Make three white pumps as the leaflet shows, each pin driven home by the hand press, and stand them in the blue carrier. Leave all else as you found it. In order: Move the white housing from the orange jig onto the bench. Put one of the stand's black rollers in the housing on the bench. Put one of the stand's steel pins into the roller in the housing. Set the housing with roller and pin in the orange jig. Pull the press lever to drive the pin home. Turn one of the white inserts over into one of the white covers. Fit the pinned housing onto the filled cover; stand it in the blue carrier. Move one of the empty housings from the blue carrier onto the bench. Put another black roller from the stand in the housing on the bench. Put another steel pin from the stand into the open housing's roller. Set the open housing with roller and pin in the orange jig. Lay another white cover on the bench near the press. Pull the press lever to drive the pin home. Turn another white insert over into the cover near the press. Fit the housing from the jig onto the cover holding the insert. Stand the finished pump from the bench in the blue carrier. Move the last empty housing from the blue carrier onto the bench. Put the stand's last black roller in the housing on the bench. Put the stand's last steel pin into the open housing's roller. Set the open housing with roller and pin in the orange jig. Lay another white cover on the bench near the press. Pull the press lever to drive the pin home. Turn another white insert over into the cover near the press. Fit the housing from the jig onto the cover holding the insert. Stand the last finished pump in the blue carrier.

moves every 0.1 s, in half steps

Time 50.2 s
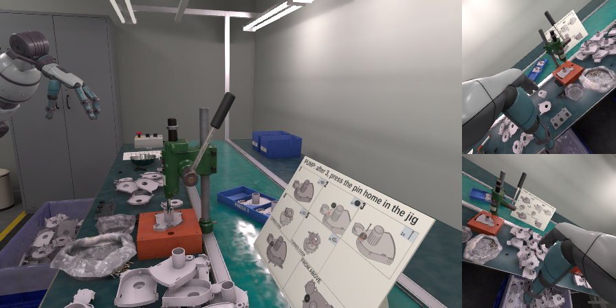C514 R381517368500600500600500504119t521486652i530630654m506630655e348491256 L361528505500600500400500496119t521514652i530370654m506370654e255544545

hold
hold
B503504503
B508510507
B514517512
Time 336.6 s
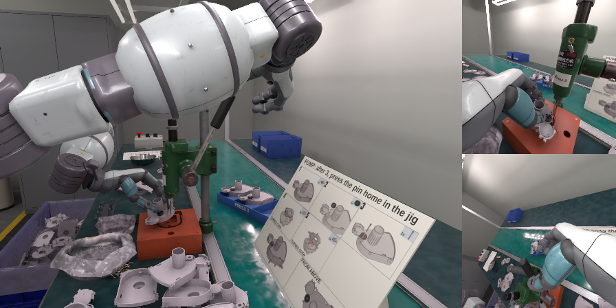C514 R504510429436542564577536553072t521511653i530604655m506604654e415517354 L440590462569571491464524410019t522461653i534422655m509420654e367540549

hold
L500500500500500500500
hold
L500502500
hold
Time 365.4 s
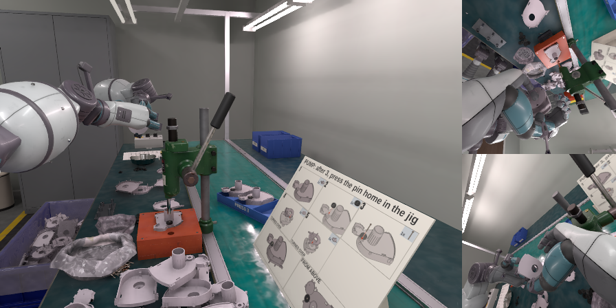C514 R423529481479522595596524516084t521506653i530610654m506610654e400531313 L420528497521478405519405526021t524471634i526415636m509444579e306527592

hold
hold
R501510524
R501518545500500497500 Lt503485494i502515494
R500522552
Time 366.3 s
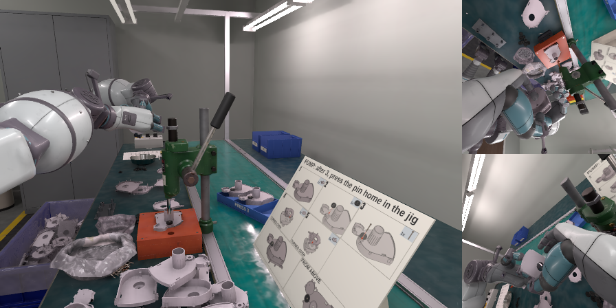C514 R422533492479522595596523516084t521506653i530610654m506610654e406534324 L420528497521478405519405526021t525471634i525415636m509444579e306527592

hold
hold
hold
hold
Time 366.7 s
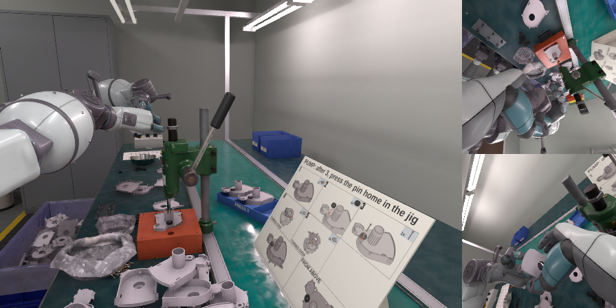C514 R422534493479522595596523516084t521506653i530610654m506610654e407535325 L420528497521478405519405526022t525471634i525414636m509444579e306527592

hold
Rt500503500i500497500m500498500
Rt500507500i500494500m500495500
Rt500510500i500491500m500492500
Rt500511500i500490500m500490500
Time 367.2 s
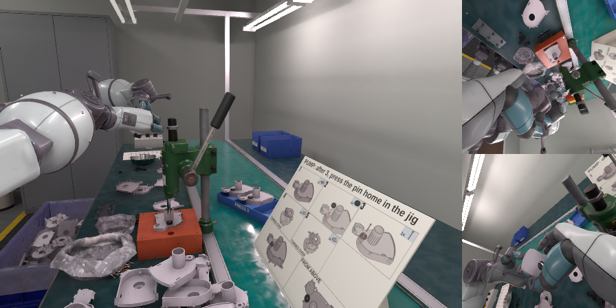C514 R422534493479522595596523516069t521513653i530602654m506604654e407535325 L420528497521478405519405526022t525471634i525414636m509444579e306527592

Rt500511500i500490500m500489500
Rt500498500i500489500m500489500
Rt500496500i500501500m500495500 Lt500492497i502509497
Rt500502500i500499500m500501500 Lt500491497i502510496
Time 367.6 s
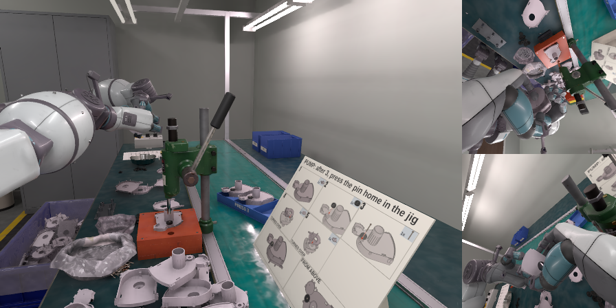C514 R422534493479522595596523516062t521512653i530596655m506594655e407535325 L420528497521478405519405526022t525471634i525414636m509444579e306527592

Rt501510500i500498500m500502500 Lt500493497i501508497
Rt501513499i500493499m500498499
Rt501512499i500492499
Rt500513499i500491499m500495499
Lt500491497i502510496
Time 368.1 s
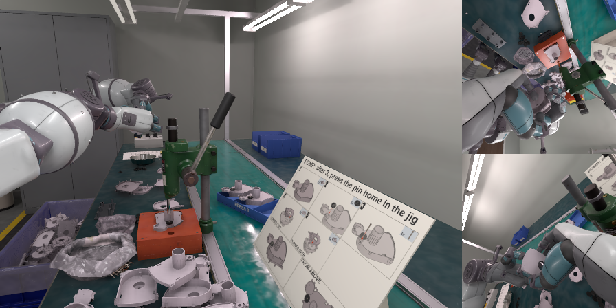C514 R422534493479522595596523516059t521516653i530595655m506595654e407535325 L420528497521478405519405526021t525471634i525414636m509444579e306527592

Lt500490497i502511496
Lt500489496i502513495
Lt501488496
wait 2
Lt500494498i501507498
Lt500500499i500501500
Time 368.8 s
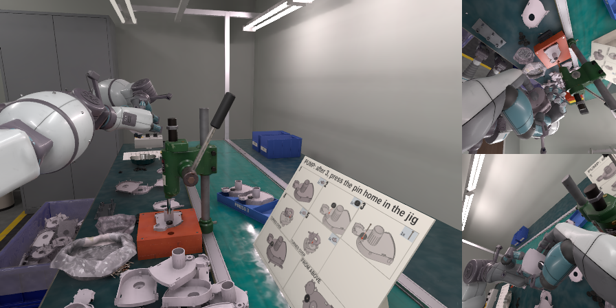C514 R422534493479522595596523516059t521515653i530595655m506595654e407535325 L420528497521478405519405526021t524471634i525414636m509444579e306527592

Lt500501500i500499500
hold
Lt500502500i500498500
Lt500502500
Lt500501500i500498500m500501503
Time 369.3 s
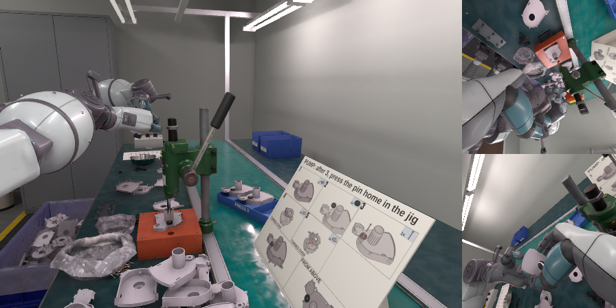C514 R422534493479522595596523516059t521516653i530595655m506595654e407535325 L420528497521478405519405526025t524474634i525412636m509444579e306527592

Lt500499500i500499499m500501507
Lm500500507
L500498500m500500508
L498498507m500500507e499514501
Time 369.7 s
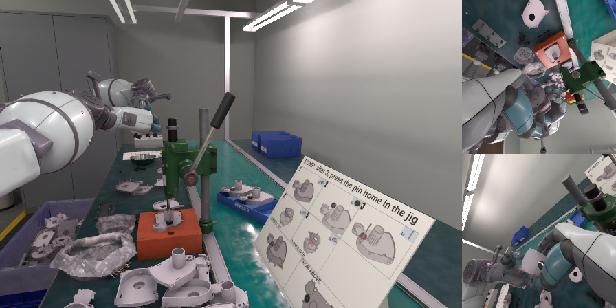C514 R422534493479522595596523516059t521516653i530595655m506595654e407535325 L420528497521478405519405526024t524473634i525412635m509445588e306527592

L497502520m500501505e493526504
L493510539m500500503e484524507
L488514558e477512508
L485516572504500499500e467504509
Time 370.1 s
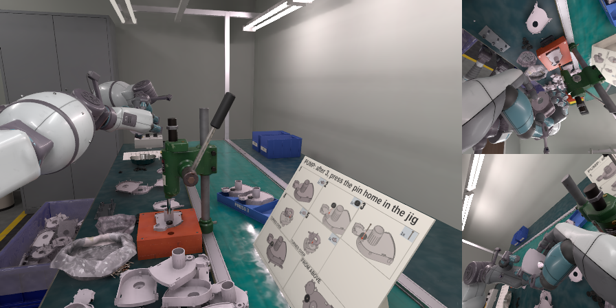C514 R422534493479522595596523516059t521516653i530595655m506595654e407535325 L418530506521478405519405526024t524472634i525411635m509445593e304531594

L485516586513500493500e464498509
R500498494494500503500 L486516587522500488500e469492508
R503504486484500509500 L490516583530500485500e473488506
R505498482473500515500 L495512573536500483500e481482504
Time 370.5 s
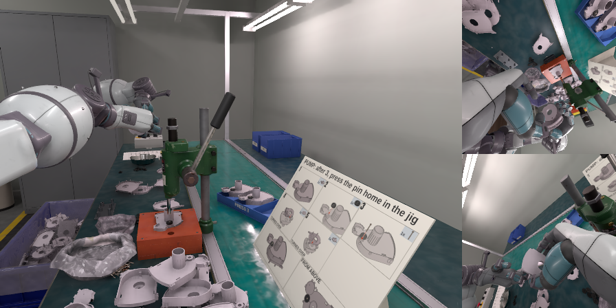C514 R423534492478527594595527514059t521516653i530595655m506595654e406531325 L416534522520492402511401510024t524472634i525411635m509445593e297530595

R505498482464502517500 L498508568539500483500
R502498487461502517500 L498506562539498483500
R499504493458502517500 L498506559537498481500
R497504500459502514500 L501506557537500481500
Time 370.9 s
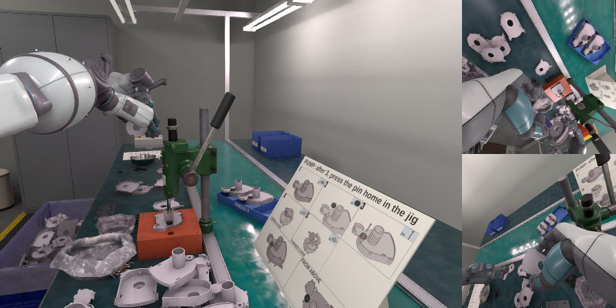C514 R423535489475548584591542504059t521516653i530595655m506595654e406516328 L416536535521514403498401485024t524472634i525411635m509445593e293527596

R497504503457502513500 L501506554539500483500
R498508507459502511500e508436564 L500506552539498483500
R500512508457504510500e506436568 L498506551537498481500e474486505
R498514510457508507500e506438577 L500508550537500481500
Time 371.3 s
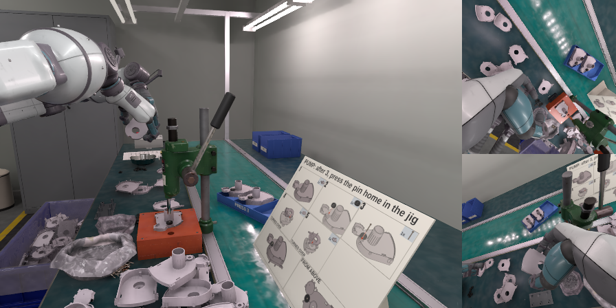C514 R422538489472567569587548489059t521516653i530595655m506595654e408504339 L416539546524536410487409460024t524472634i525411635m509445593e289525596

R498516513457508504500e506444585 L501506548537500481500
R499522517458510502500e503444591 L500510547537498481500
R502528520459512500500t502513499 L499512545537498481500
R504530524459514497500 L499510545537498481500
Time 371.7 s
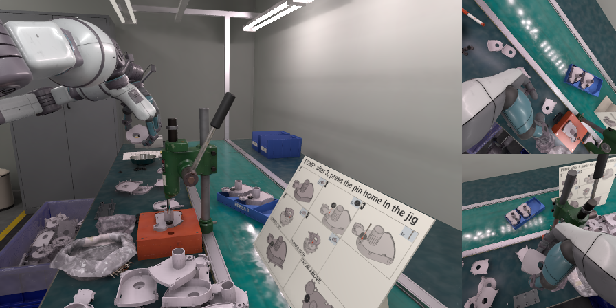C514 R422542491474581552585545472059t521516653i530595655m506595654e408494356 L416541555529552420477422441024t524472634i525411635m509445593e284524597

R505534526459516497500 L500510544537498481500
R506540530462520495500 L500514544537498481500
R507546534463522493500 L500514541537498481500
R509552538464524490500e486478623 L499518542537498481500
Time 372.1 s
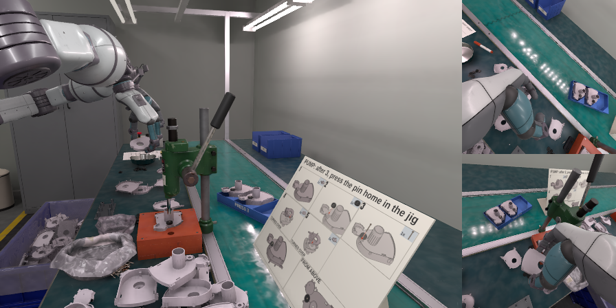C514 R424552496482594529580531449059t522516653i530595655m506595654e408488377 L417545566539568438468446422024t524472634i525411635m509445593e278525598

R510558543466526490500e483486628 L500518541537500481500
R513566546469528488500 L500522541537500481500
R514578547472530488500 L499526540537498481500
R515590549475530488500 L499532537537498481500
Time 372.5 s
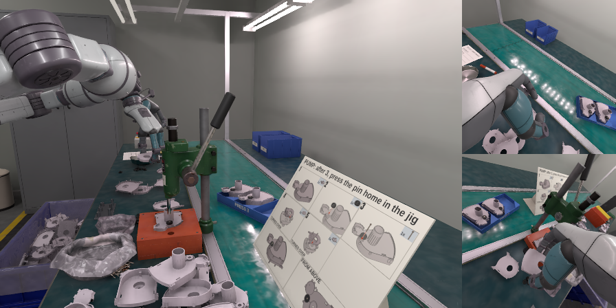C514 R427565504492599511569513429059t522516653i530595655m506595654e405488403 L417550575548576457463473411024t524472634i525411635m509445593e272528598

R517602550479530489500e491570621 L500536538535498481500
R514600541485528490500e504600592 L500540535533500483500
R509590527489520491500e515616560 L499546531530500485500
R504562513495512494500e515590530 L501536518522500488500
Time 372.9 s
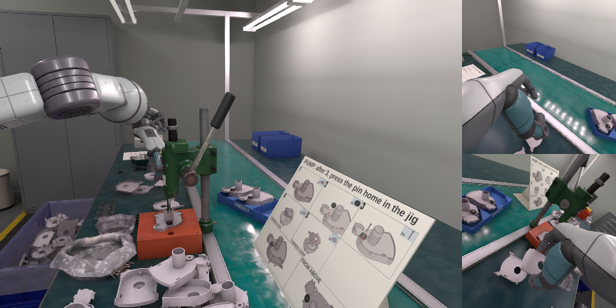C514 R430584511499600501557501418059t522516653i530595655m506595654e405506422 L417558582557578474462497408024t524472634i525411635m509445593e266532598

R503530503497506497500e507546516 L500518506
R500506500
L497496500500498500500
hold
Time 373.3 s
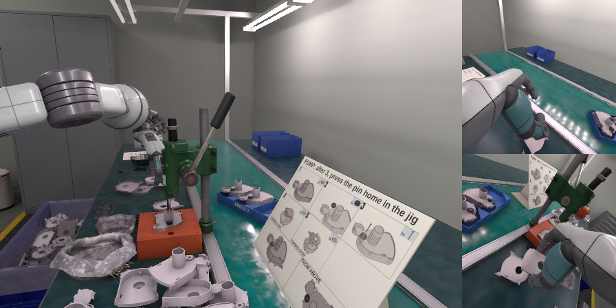C514 R430586511500600500555500417059t522516653i530595655m506595654e406512423 L417559583558578476462500407024t524472634i525411635m509445593e264532598

hold
hold
hold
hold
hold
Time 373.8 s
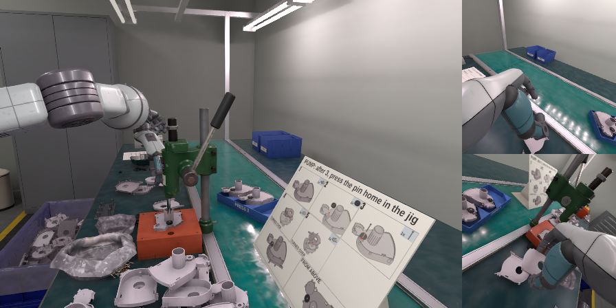C514 R430586511500600500555500417059t522516653i530595655m506595654e406512423 L417559583558578476462500407024t524472634i525411635m509445593e264532598

Lt500502504i499496506m499500505
Rt500513499m500497500 Lt500513514i501483516m498494527
Lt500528519i502469518m498473550
Lt499533513i505469510m501434551
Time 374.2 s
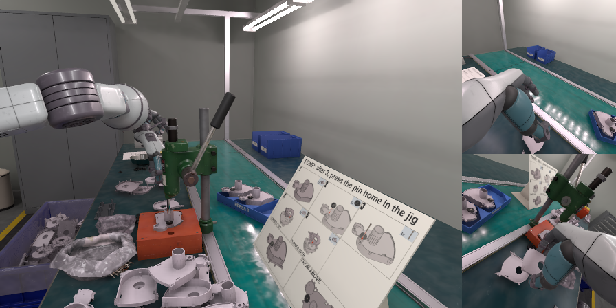C514 R430586511500600500555500417059t521516653i530595655m506595655e406512423 L417559583558578476462500407067t524494652i526383654m508429636e264532598

Lt498525503i506484502m502439530
Lt498512499i506492499m502456508
Lt498506498i504496499m501481500
Lt499503499
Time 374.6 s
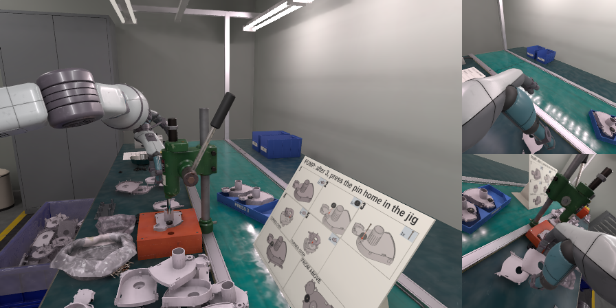C514 R430586511500600500555500417059t521516653i530595655m506595655e406512423 L417559583558578476462500407119t522512652i533371654m509372655e264532598

hold
hold
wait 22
R511524506e507540502 Lt500493501i500505501m500503500
R522548512e508564512 Lt500489501i500509501m500506500
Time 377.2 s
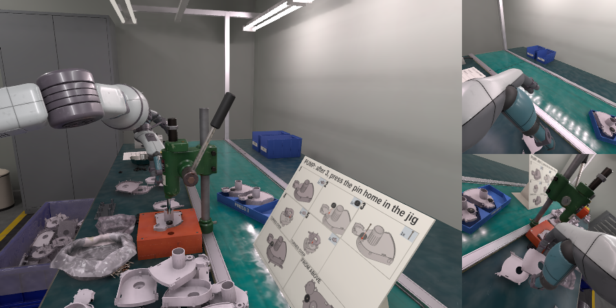C514 R431587511500600500555500417059t521516653i530595655m506595655e406513423 L417559583558578476462500407119t522512652i533372654m509370654e264532598

R531572515499500501500e505574517 Lt500487501i500510500m500509500
R532568517e502574517 Lt500489500i500510500m500510500
R521564511 Lt500490500i500509500m500511500
R511550506500500500500 L499500499m500511500
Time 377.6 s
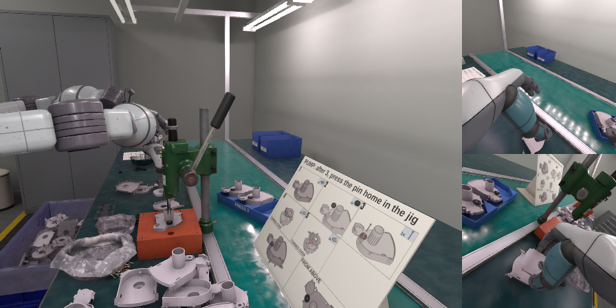C514 R436600514499600499555500417059t521516653i530595655m506595655e407528427 L417559583558578476462500407091t522496653i533386655m509383654e264533598

R504538502 Lt500495500i500505500m500505500
R500534500 Li500505500m500505500
R500528500 Lt500497500i500501500m500501500
R501520499e501524499 Lt500490500i500503500m500505500
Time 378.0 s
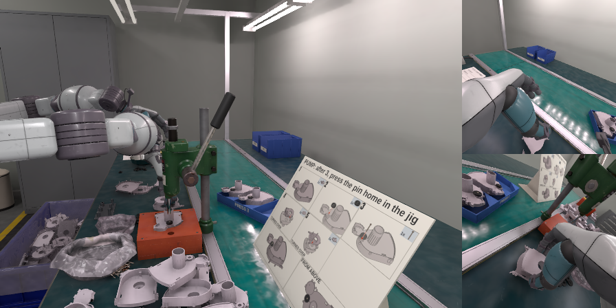C514 R437607514499600499555500417059t521516653i530595655m506595655e407533428 L417559583558578476462500407080t522491653i533392655m509390654e264533598

Lt499500500m500503500
R500504500
hold
hold
